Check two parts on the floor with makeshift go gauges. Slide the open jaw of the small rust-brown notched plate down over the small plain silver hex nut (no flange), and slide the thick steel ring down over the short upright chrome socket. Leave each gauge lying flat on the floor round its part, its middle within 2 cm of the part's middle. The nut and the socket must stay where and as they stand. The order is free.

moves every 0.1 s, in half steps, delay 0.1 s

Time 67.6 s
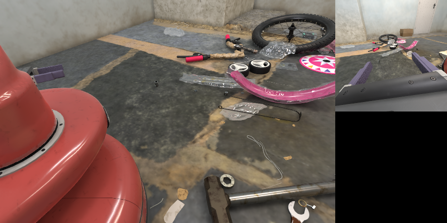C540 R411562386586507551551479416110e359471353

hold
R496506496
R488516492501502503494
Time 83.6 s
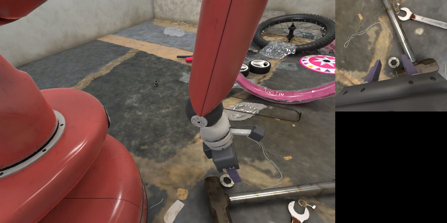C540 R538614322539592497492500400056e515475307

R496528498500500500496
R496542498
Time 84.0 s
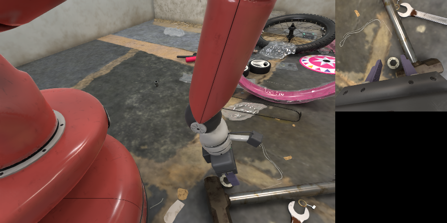C540 R537622321539592497492500400052e518484306

R498534499
R498520499
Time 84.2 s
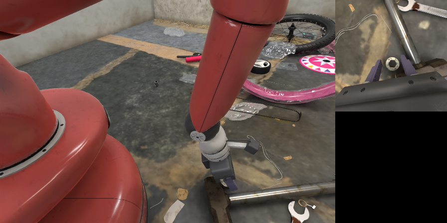C540 R537626321539592497492500400052e519488306

R500510500
R500504500
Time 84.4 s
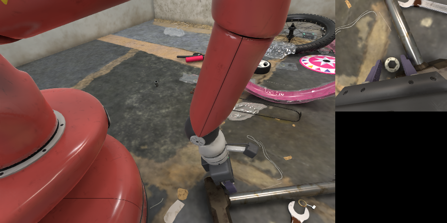C540 R537628321539592497492500400052e520489306

hold
hold
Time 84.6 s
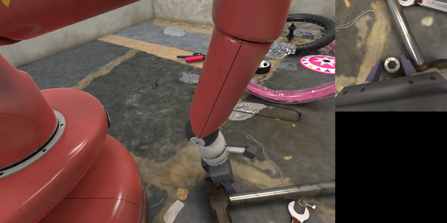C540 R537629321539592497492500400052e520490306

R500498500500500500479
hold
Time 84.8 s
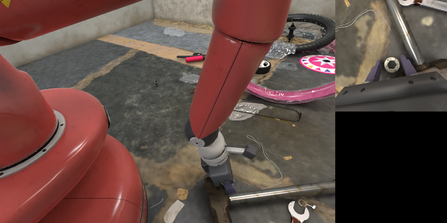C540 R537629321539592497492500400052e520490305

hold
hold
